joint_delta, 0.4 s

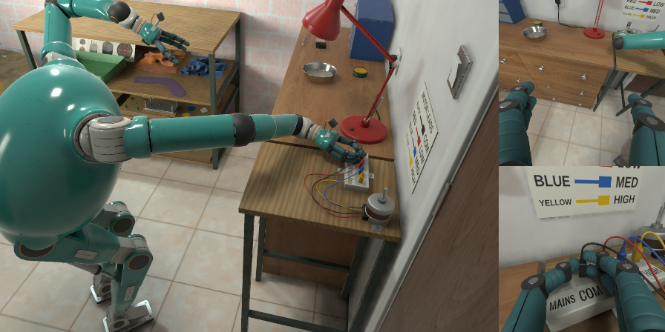R joints 113 45 -107 46 28 -82 -156, 783 -455 50, 45 -89 -13, -89 -45 0, 4, tips 0 -11 145, 12 9 146, -12 11 147. L joints -1 110 61 138 -91 45 -49, 460 164 217, 66 -50 -56, -59 -81 3, 126, tips 0 75 145, 12 -74 147, -12 -74 147. Torso joints 320. Base. Camera -45 -1071 797, 42 64 -64, 85 -53 3

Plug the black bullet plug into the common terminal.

R500500500503498496503517t500491501i500511501m500508500 L500500500500499500500500 B500500500
